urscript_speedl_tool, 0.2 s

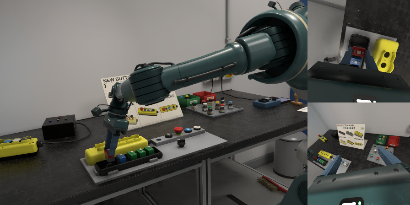R 454 24 1269, -78 44 44, 50 1 87, 110. L -181 375 861, -28 95 -15, -48 0 88, 37. Base. Camera 459, -2 24 97, 100 7 0

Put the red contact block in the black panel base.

speedl(in_tool([0.000, 0.000, 0.000, 0.00, 0.00, 0.00]), a=5) # right
rq_move(0) # right
speedl(in_tool([-0.002, -0.004, 0.014, 0.00, 0.00, 0.00]), a=5) # left
rq_move(195) # left
set_base([0.000, 0.000, 0.00])
